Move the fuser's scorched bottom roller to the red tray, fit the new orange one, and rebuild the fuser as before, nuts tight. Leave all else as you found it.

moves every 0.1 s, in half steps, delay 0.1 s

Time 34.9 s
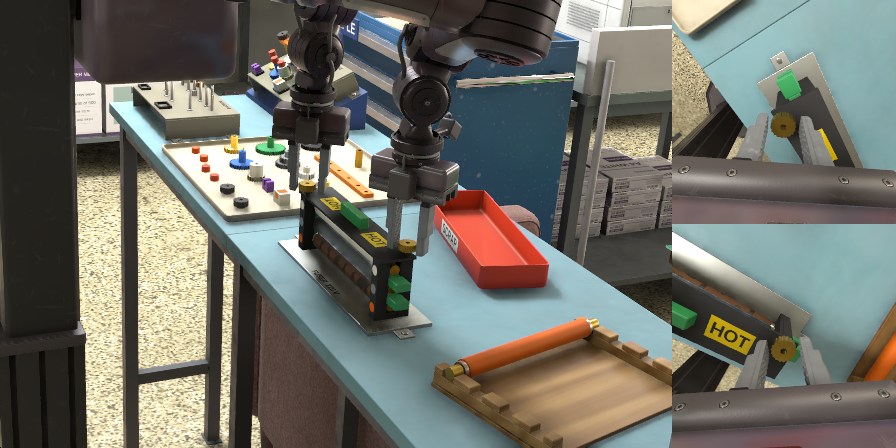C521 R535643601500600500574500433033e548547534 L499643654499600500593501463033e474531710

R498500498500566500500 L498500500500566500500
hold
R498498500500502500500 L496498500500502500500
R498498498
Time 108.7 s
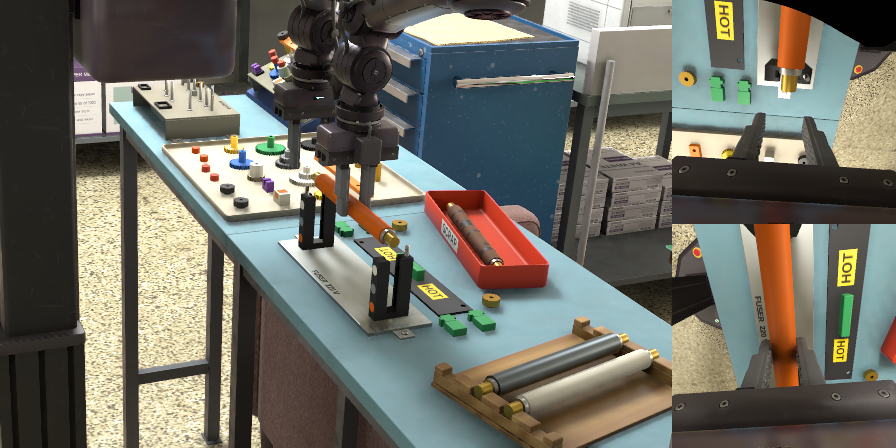C521 R517642628500600500591500542025e547543568 L499637667500600500409500458039e459534719

hold
hold
hold
hold
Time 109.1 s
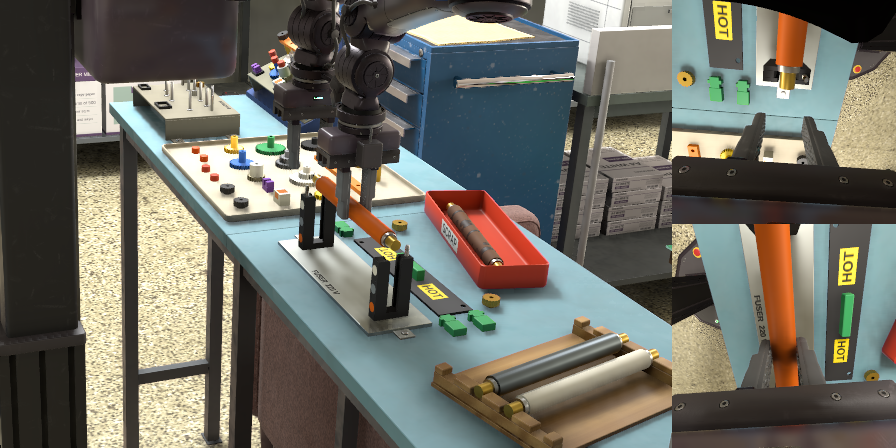C521 R517642628500600500591500542025e547543568 L499637667500600500409500458039e459534719

L500498496
R501498494500502500500 L503498494
hold
hold
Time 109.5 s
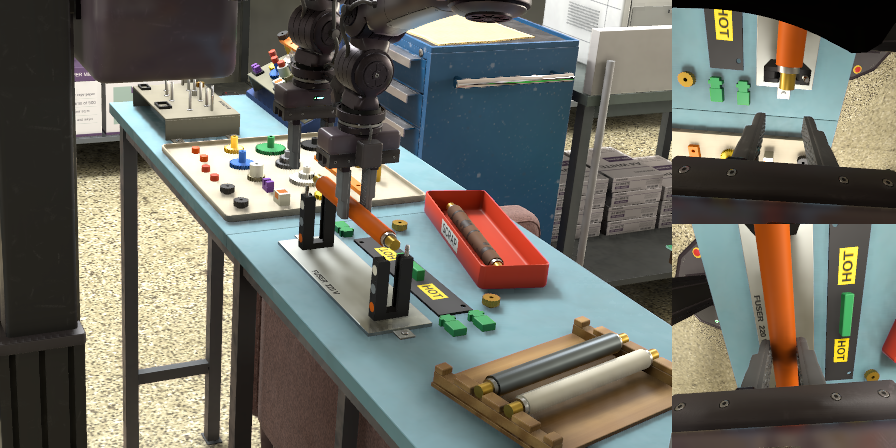C521 R517642628500600500591500541025e548543568 L499637667500600500409500458039e459534718

R498496498
hold
R498498500502498500500
R498504500508498503500
R498510500512500505500
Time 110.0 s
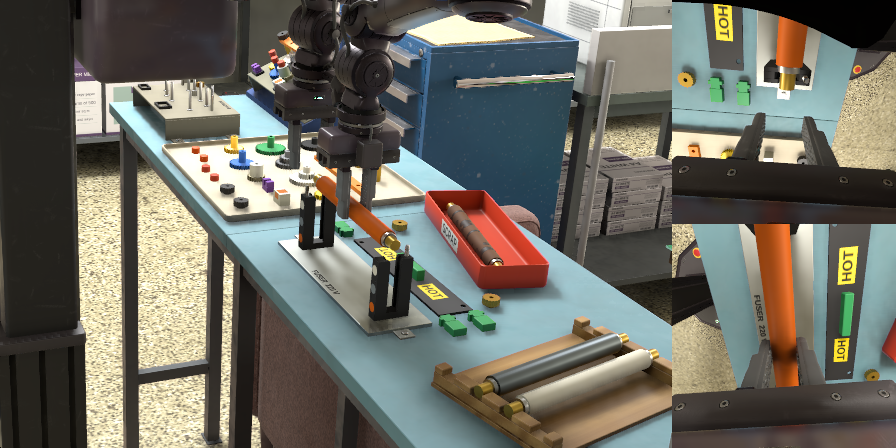C521 R517642628500600501591500542025e548543567 L499637667500600500409500458039e459534718

R498514498510500503500
R499516494
R501514492502500500500
R501512494500500500500
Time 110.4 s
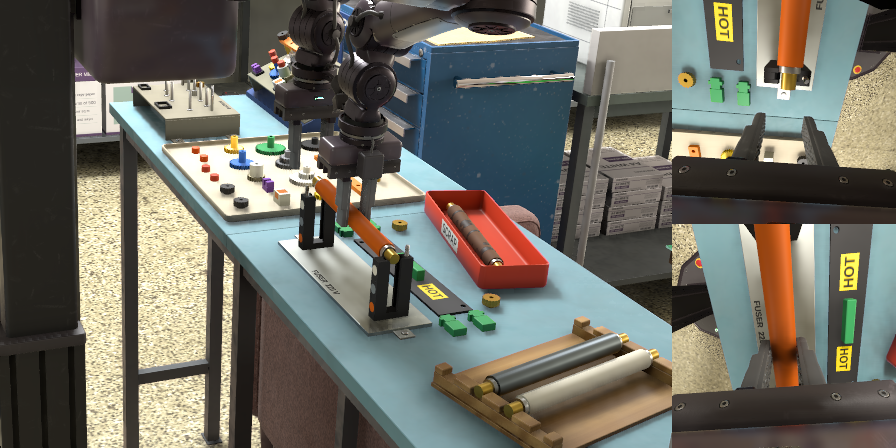C521 R517646628498600506591499542025e548546563 L499637666500600500409500458039e459534718

R501510494496500500500
R498516496494500497500
R498528496496500498500
R498536498
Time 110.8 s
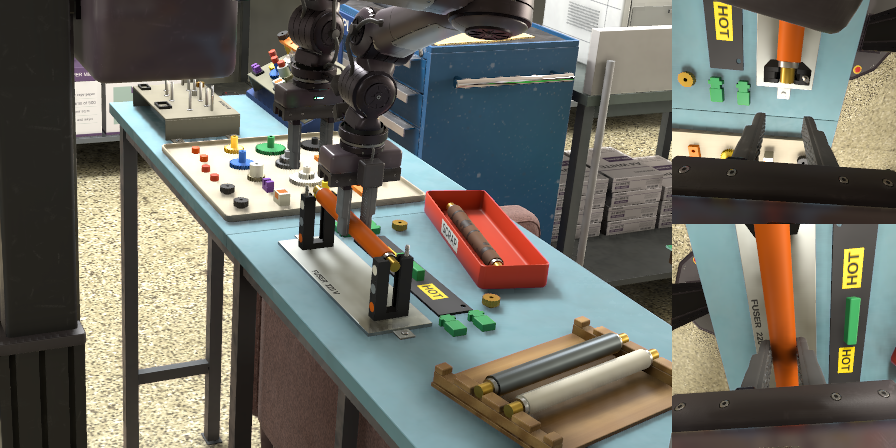C521 R517649627498600504591500542025e547548566 L499637667500600500409500458039e459534718

R498538500
R498540500
R498540502500500500500e492516515
R498534500e492514515
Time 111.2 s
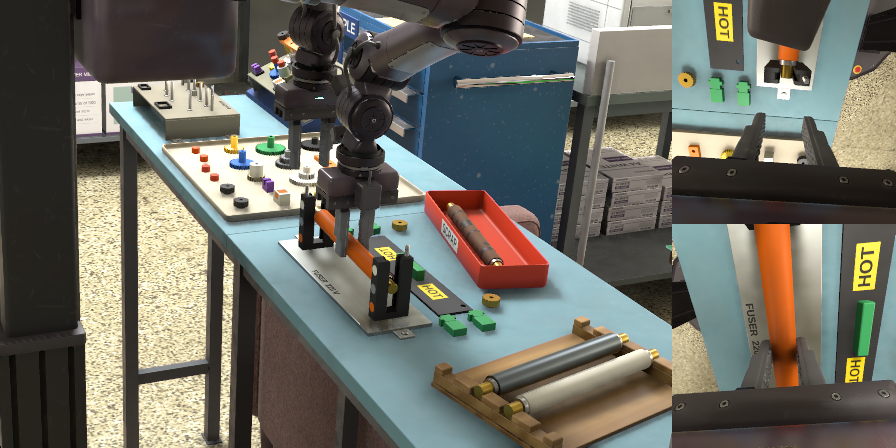C521 R517659628498600503591500542025e546553568 L499637666500600500409500458039e459534718

R498520500
R496510498500500500500
R498504496498500498500
R501502494498500498500
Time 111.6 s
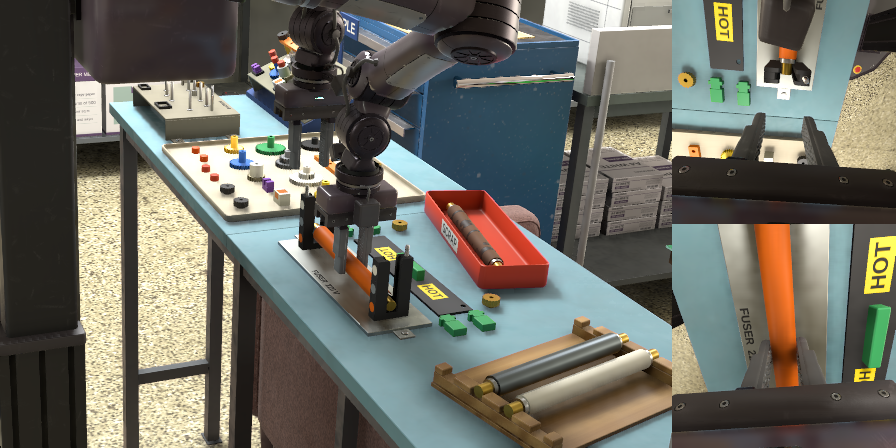C521 R517664628499600502591500542025e545555569 L499637666500600500409500458039e459534718

R501502494496500500500
R500504496496500500514
hold
hold
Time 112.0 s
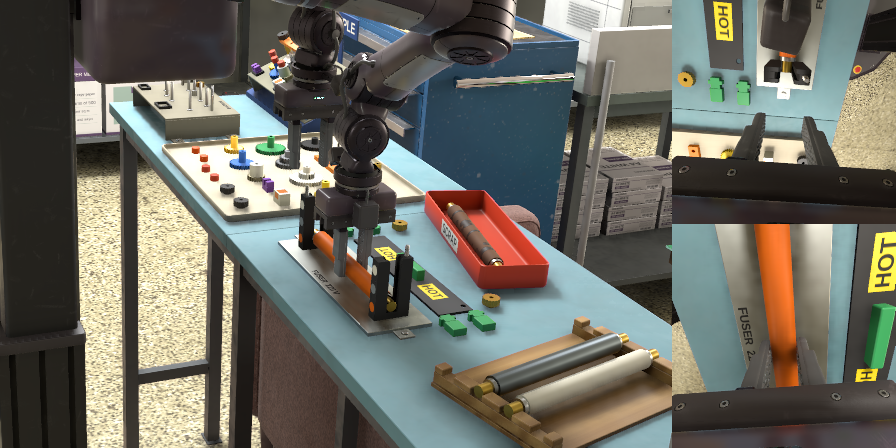C521 R517665627500600499591500542025e544555571 L499637667500600500409500458039e459534718

R498498498
hold
hold
hold
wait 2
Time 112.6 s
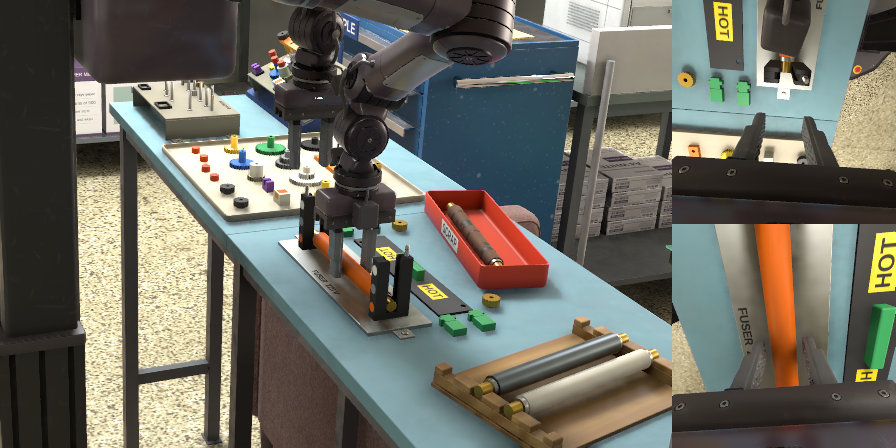C521 R517665627500600500591500542039e544555571 L499637667500600500409500458039e459534718

hold
R500500496
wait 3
R498482496 L511494507
R498460496 L526492521
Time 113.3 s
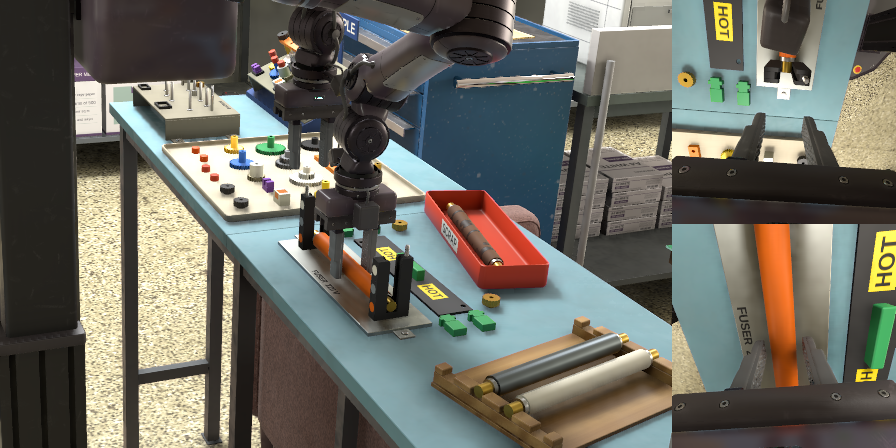C521 R517664627500600500591500542039e545555570 L499637667500600500409500458039e459534718

R498436498 L544498537
R498416498 L557514548
R502404496e513444487 L550546541
R509406487e514440477 L533576528
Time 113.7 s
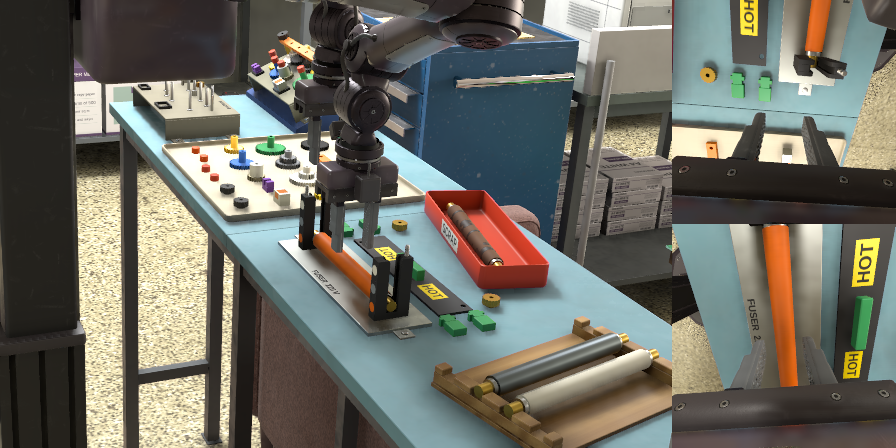C521 R517649627500600500591500542039e547545567 L510639676500600500409500458039e461536717

R530430465 L517588514
R552458443 L504586502e526540483
R566482428 L498566496
R570496423 L498542496
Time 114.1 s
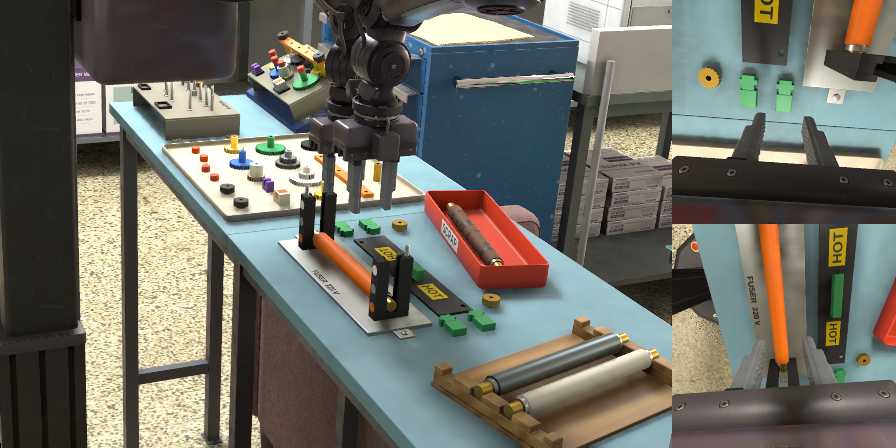C521 R526636619500600500591500542039e551537553 L513658679500600500409499458039e466544714

R570500425 L498520496
R568502429
R568512429
R565524432500500498500e490498443
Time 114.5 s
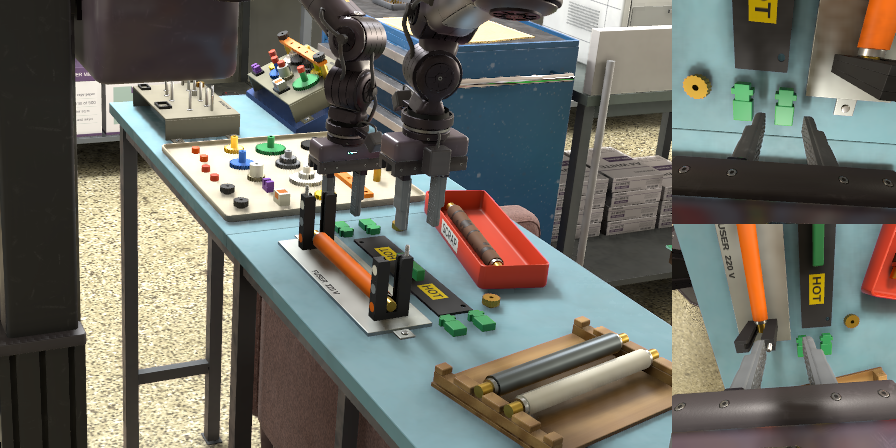C521 R542636603500600500591500542039e550536534 L514662679500600500409500458039e467546714

R554550445 L498498500
R538572460
R521584476
R509582491
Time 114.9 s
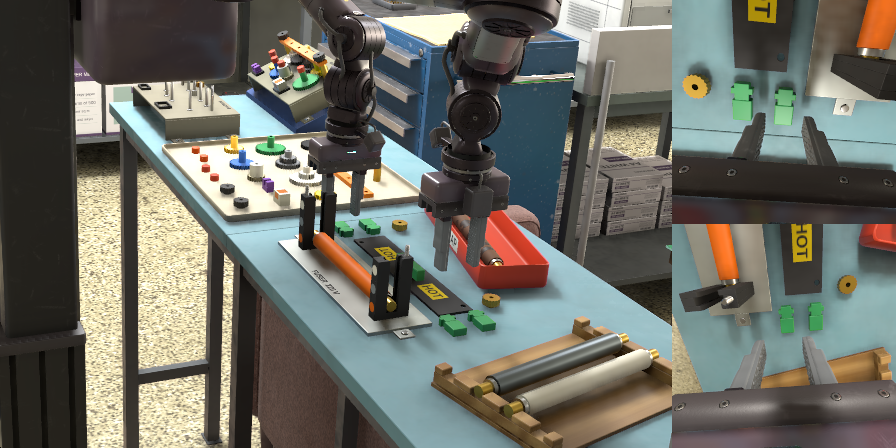C521 R552647593500600500591500542039e548539529 L513662679500600500409500458039e466546714

R500564498
R496540500
R498518500
hold
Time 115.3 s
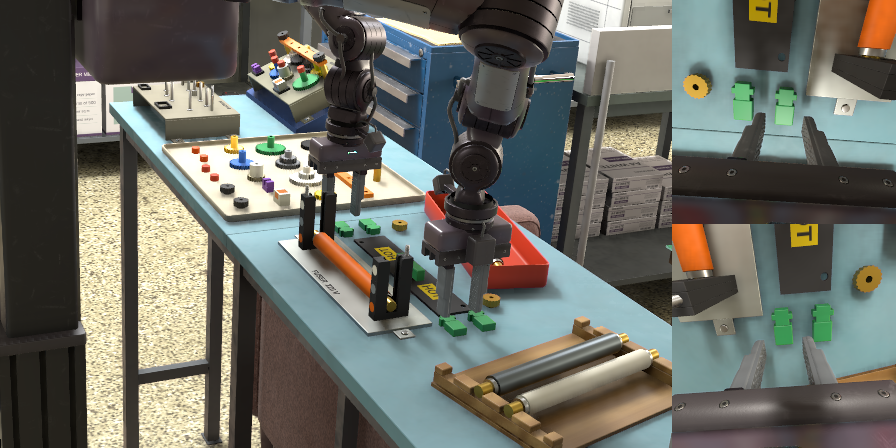C521 R554662591500600500591500542039e548547532 L514662679500600500409500458039e466546714

hold
hold
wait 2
R498498502
hold
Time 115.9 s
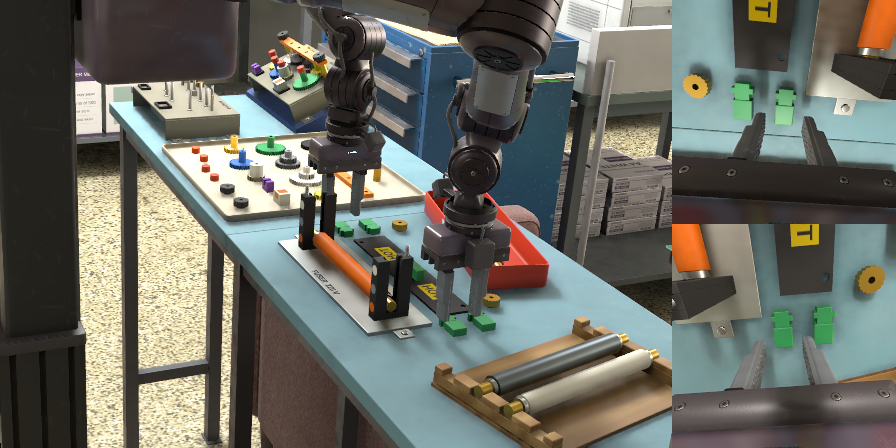C521 R554662592500600500591500542039e548547532 L514662679500600500409500458039e466546714

hold
hold
R496510498 L498510500
R496522498e502506516 L498522500
R498526500e502510518 L498528500
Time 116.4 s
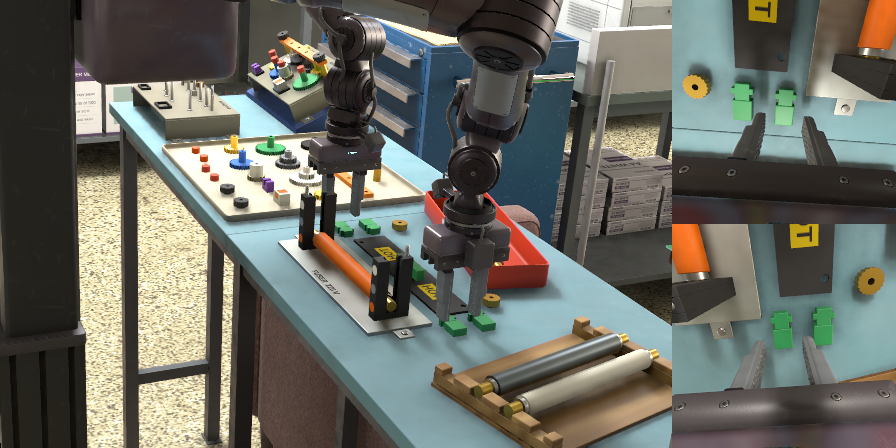C521 R553663592500600500591500542039e548548534 L513664679500600500409500458039e467547713

R500522500 L498524500
R498514500 L498514500
hold
hold
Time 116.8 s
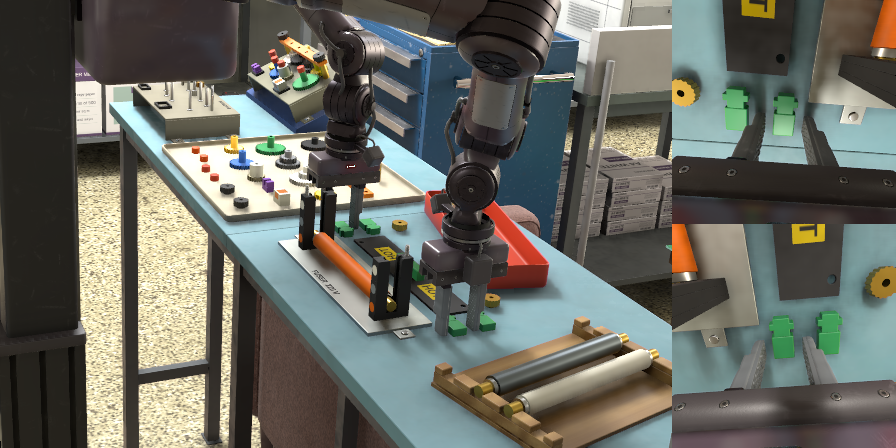C521 R554668592500600500591500542039e548549535 L514668679500600500409500458039e468549712

R498498498500500500473 L496498498500500500473
hold
hold
hold
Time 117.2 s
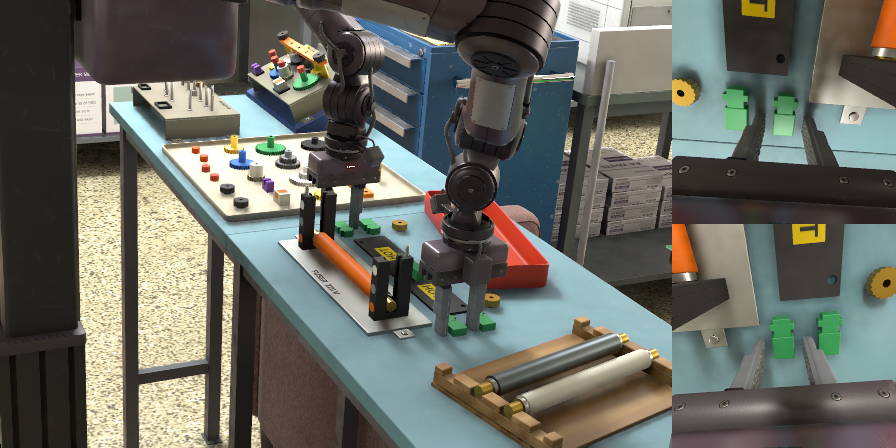C521 R554668592500600500591500542031e548549535 L513668679500600500409500458032e468549712

hold
hold
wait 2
R496482500 L498482500
R496462500 L498462500
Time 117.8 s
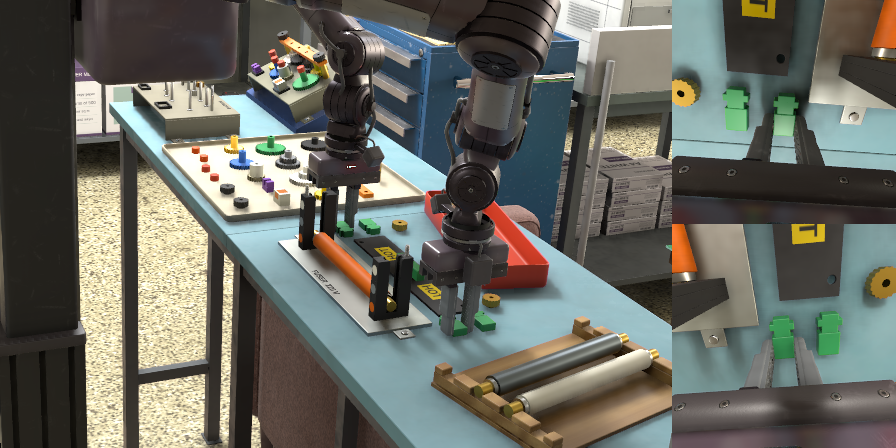C521 R553667592500600500591500542021e548549534 L513668679500600500409500458021e467549713

R498438500 L498438500
R496420498 L494418497
R488408499 L493406491e484450514
R478408500e498454482 L486408482e489450511
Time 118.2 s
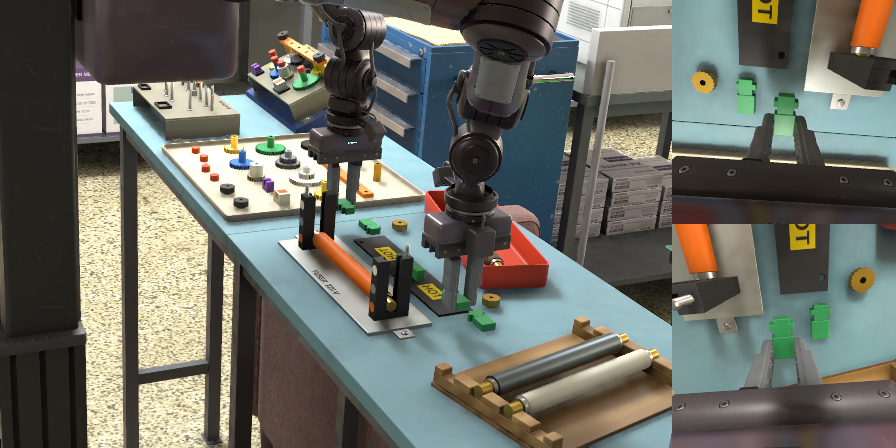C521 R553653592500600500591499542021e548541529 L513653679500600500409500458021e463540716

R456422501e499462490 L473422465
R433442505e500478498 L459444448
R421474504e503496506 L450476439
R423502506e506508519 L454502439
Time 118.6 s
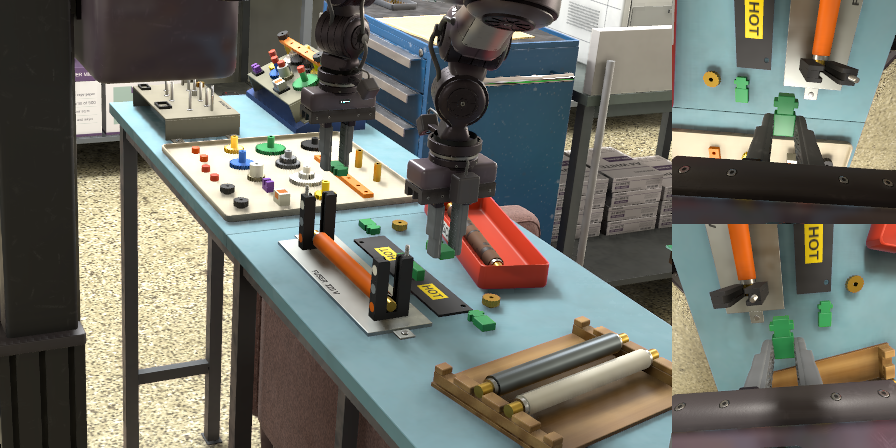C521 R544638592501600500591499542021e548535527 L508638671500600500409500458021e461534717

R447520505500502502500 L468522459
R476526502 L486528480
R494518499 L495518493
R496506500 L498504498
